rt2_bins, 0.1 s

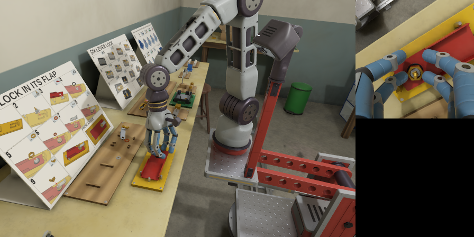R 571 313 47, -18 11 -98, 50 86 0, 22, tips 18 -19 147, 18 19 146, -18 19 146, -18 -19 147. Base. Camera 440 942 539, 12 -86 -49, -98 -19 8

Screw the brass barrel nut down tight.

0 127 126 128 128 128 157 211 128 128 128 128 128 128 128 128 128 128 128 128 128 128 128
